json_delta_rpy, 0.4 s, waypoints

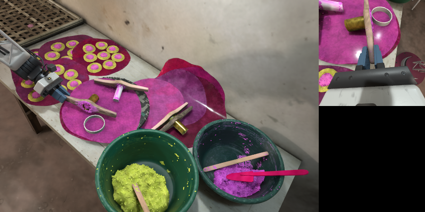R 722 212 81, 19 -85 -48, -90 -35 27, 14. Camera 415 -435 857, 54 34 -77, 63 -77 10

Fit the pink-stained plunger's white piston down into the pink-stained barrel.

{"arm": {"position": {"x": 15.7, "y": 2.9, "z": 14.1}, "rotation": {"roll": -6.0, "pitch": 15.6, "yaw": 0.6}, "grip": 0.11}}
